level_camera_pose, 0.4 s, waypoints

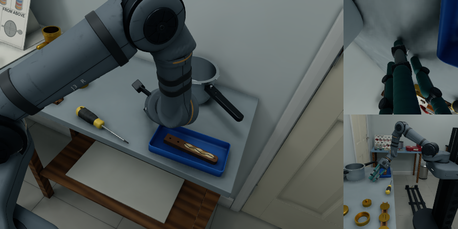R -3 567 630, -19 64 75, 16 77 -62, 35. Base. Camera 592, 7 69 72, 99 -10 0
R499642408481564575516577438035 B500500500

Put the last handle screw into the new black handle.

R499641408482564575515577438007
